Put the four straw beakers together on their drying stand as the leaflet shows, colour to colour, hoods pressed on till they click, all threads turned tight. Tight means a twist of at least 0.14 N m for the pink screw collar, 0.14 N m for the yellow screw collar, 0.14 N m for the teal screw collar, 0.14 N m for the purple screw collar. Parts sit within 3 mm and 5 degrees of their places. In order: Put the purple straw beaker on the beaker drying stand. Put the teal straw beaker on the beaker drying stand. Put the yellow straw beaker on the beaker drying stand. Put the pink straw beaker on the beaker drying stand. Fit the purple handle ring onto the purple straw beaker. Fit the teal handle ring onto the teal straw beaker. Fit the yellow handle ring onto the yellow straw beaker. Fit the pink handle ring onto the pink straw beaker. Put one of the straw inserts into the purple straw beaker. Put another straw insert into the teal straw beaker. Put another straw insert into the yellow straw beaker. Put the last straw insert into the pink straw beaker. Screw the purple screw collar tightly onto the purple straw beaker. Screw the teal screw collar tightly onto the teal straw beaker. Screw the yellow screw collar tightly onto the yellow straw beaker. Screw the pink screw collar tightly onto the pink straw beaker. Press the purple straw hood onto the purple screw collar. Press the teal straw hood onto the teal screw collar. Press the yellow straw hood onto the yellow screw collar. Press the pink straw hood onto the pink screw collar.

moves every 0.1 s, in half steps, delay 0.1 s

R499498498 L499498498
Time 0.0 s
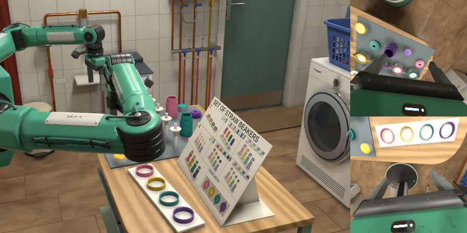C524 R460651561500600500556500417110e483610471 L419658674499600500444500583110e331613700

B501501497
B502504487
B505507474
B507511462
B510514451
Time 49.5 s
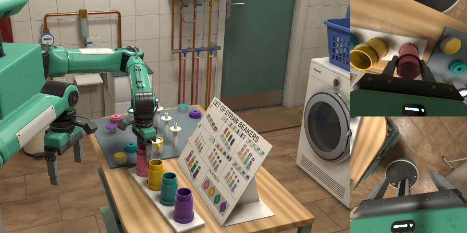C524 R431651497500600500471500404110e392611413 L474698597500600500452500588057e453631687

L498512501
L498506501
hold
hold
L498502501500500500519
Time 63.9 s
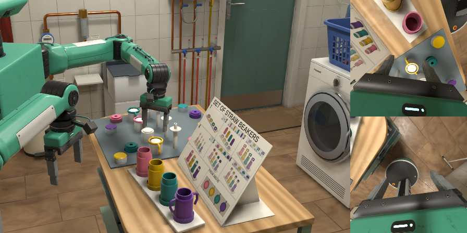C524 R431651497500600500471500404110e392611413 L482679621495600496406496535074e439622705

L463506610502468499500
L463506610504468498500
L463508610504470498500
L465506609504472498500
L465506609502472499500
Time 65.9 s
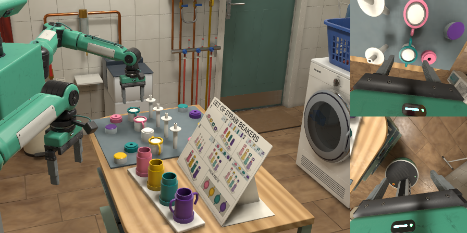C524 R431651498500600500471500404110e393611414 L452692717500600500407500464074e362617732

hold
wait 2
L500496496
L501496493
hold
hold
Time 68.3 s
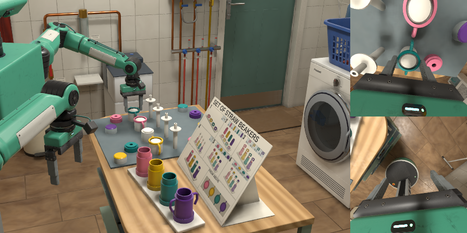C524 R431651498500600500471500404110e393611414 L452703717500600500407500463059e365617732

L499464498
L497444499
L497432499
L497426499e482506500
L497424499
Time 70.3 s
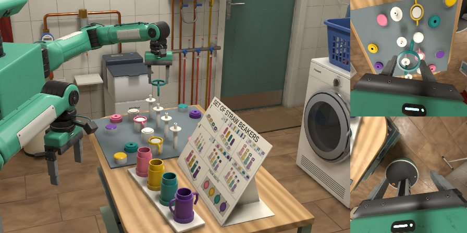C524 R431651498500600500471500404110e393612414 L487652671500600500400500500059e415616722

L555482407500528500500
L553484404502530499500
L552486402501532497500
L551486400499534498500
L547486400500532500500e577484427
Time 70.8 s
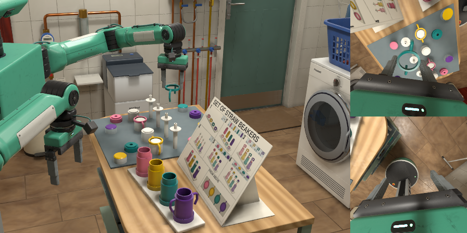C524 R431651497500600500471500404110e393611414 L501649648500600500403500524059e434615710

L544488400500532500500
L540490397499532498500
L537492394499532498500
L532494394499532498500
L527496393499530498500
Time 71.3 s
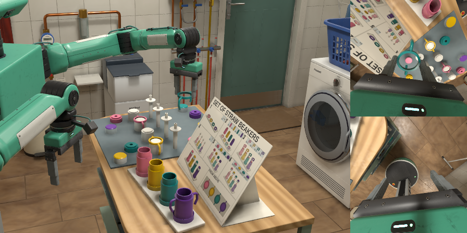C524 R431651497500600500471500404110e393612414 L512647622499600500414499551059e452612690

L522498393499528498500e548488411
L515500392500528500500
L505502391499526498500
L494508392499524498500
L486512392499522498500
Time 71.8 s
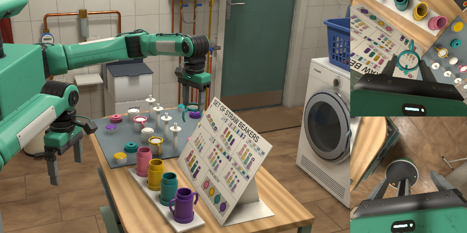C524 R431651497500600500471500404110e393612413 L518647590500600500431500573059e465610663

L474518396500520500500
L462524400500518500500e518506427
L451534408500518500500e512510442
L443542419499516498500
L441558432497514499500
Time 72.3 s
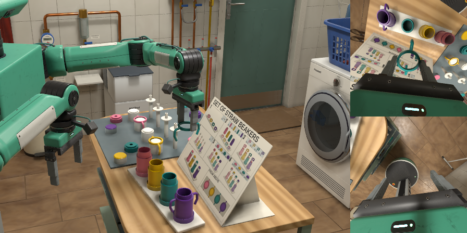C524 R431651497500600500471500404110e393611413 L511653566500600501444499583059e469611648

L446570445498512501500
L459574465500508500500
L473570478500504500500
L485554492
L493538499
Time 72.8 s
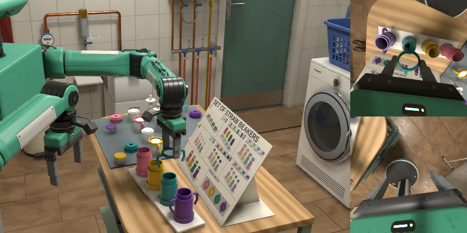C524 R431651497500600500471500404110e393611414 L499670553500600500452500588059e470621641

L497518504500502500500
Le500496500
hold
L498496501
L498498501
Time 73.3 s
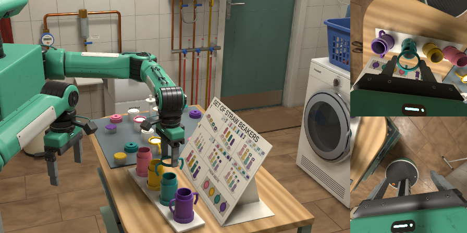C524 R431651497500600500471500404110e393612413 L498676552500600500453500588059e470623641

L499510503
L497524504499498498500
L497538504500496500500
L497546504500496500500
L499544503
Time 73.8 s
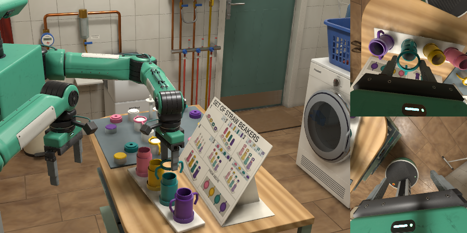C524 R431651497500600500471500404110e393612414 L498680552500600500451500587059e470626641

L499534503
L499524503
L499518503
L497516504
L496516502
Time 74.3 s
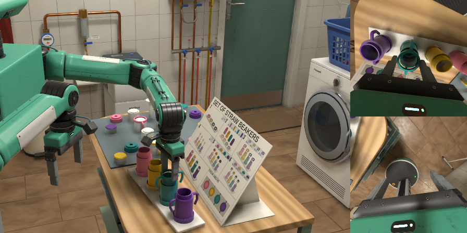C524 R431651497500600500471500404110e393612414 L498689553500600500451500587059e469631641

L496516502
L498514501
L499512503
L499512503
hold
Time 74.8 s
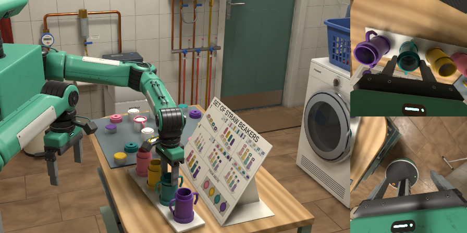C524 R431651497500600500471500404110e393612414 L498693553500600500451500587059e469633641

hold
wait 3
L496498505
hold
hold
hold
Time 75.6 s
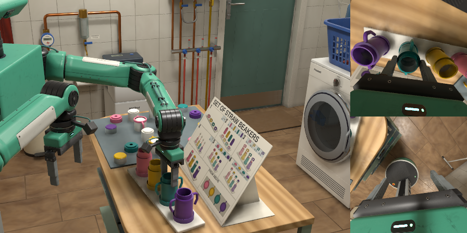C524 R431651497500600500471500404110e393612414 L498694553500600500451500587059e469634642

L499488503
L497474504
L496460502e503474501
L498452501
L499446503
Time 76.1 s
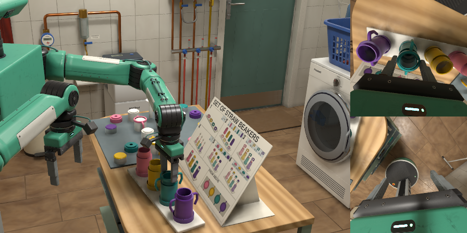C524 R431651497500600500471500404110e393612414 L498689553500600500451500587059e469631642

L497448504
L499448503
L496450502
L498460501
L498472501
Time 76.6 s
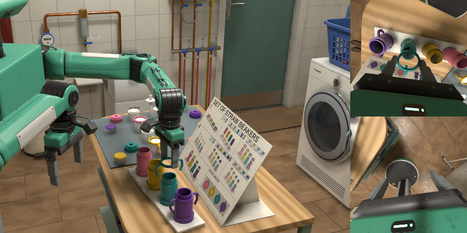C524 R431651497500600500471500404110e393611414 L498675553500600500451500587059e470624642

L496486502
hold
hold
L499498503
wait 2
L499512503
